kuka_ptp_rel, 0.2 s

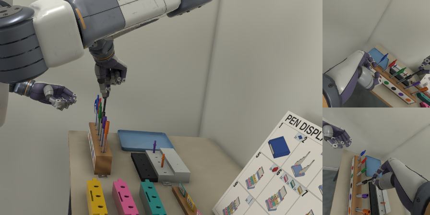R joints 114 13 -114 108 59 -54 83, 525 76 981, 12 1 -99, 88 47 11, 0, tips 15 40 124, 17 57 125, 7 45 65, -10 41 58, -21 41 53. L joints 23 73 -47 101 164 -18 -22, 537 262 899, 12 -93 -34, -99 -13 0, 7, tips 18 -31 106, 18 -63 108, 6 -44 74, -10 -41 66, -22 -39 60. Torso joints 659. Camera -258 -826 1245, 73 64 -23, 68 -73 13

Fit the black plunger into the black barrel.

R: PTP_REL {A1 -0.20, A2 -0.02, A3 -0.10, A4 -0.08, A5 -0.23, A6 0.07, A7 0.07}
L: PTP_REL {A1 0.11, A2 -0.03, A3 -0.09, A4 -0.05, A5 -0.07, A6 0.00, A7 0.08}
L: GRIP(7.2)
